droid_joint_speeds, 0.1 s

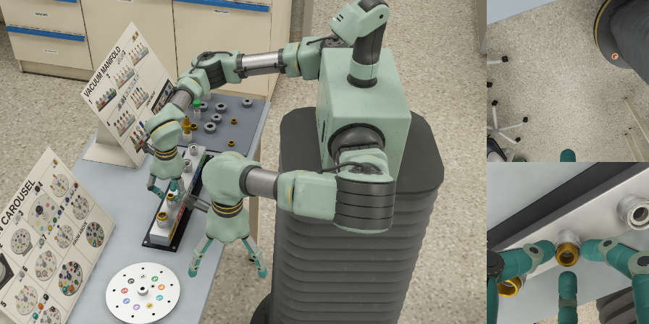R joints 74 16 -84 90 -142 112 19, 498 -29 948, 0 0 -100, -96 -30 1, 27, tips 0 -22 146, 19 11 146, -19 11 146. L joints -9 126 11 130 -84 80 -72, 326 360 1162, 0 0 -100, 0 -100 0, 142, tips 0 82 147, 71 -41 147, -71 -41 147. Torso joints 456. Base. Camera 298 1178 2190, 0 -73 -68, -100 -1 1

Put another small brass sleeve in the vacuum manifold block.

[-0.02, 0.26, 0.13, 0.39, -0.09, 0.21, -0.02, 0.79, 0.000, 0.000, 0.000, 0.000, 0.000, 0.000, 0.000, 0.000, 0.000, -0.01, 0.00, 0.00, 0.01, -0.01, -0.01, 0.02, 0.00, 0.000, 0.000, 0.000, 0.000, 0.000, 0.000, 0.000, 0.000, 0.000, 0.004, 0.000, 0.000, 0.00]
